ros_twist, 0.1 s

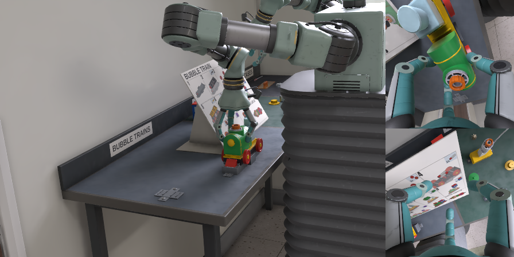R 454 -300 259, 45 -9 -89, -75 -57 -33, 73, tips 0 -45 147, 39 23 146, -38 23 146. L 344 137 94, 5 0 -100, -100 2 -5, 57, tips 0 42 147, 26 -21 145, -27 -21 145. Base. Camera -212 1474 566, 44 -85 -29, -90 -44 -7

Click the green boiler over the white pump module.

right_twist: {linear: {x: 0.000, y: 0.000, z: 0.000}, angular: {x: 0.00, y: 0.00, z: 0.00}}
right_gripper: {position: 0.074}
right_thumb: {thumb_x: 0.000, thumb_y: 0.000, thumb_z: 0.000}
right_index: {index_x: 0.000, index_y: 0.000, index_z: 0.000}
right_middle: {middle_x: 0.000, middle_y: 0.000, middle_z: 0.000}
left_twist: {linear: {x: 0.000, y: 0.000, z: 0.000}, angular: {x: 0.00, y: 0.00, z: 0.00}}
left_gripper: {position: 0.042}
left_thumb: {thumb_x: 0.000, thumb_y: 0.000, thumb_z: 0.000}
left_index: {index_x: 0.000, index_y: 0.000, index_z: 0.000}
left_middle: {middle_x: 0.000, middle_y: 0.000, middle_z: 0.000}
cmd_vel: {linear: {x: 0.000, y: 0.000}, angular: {z: 0.00}}
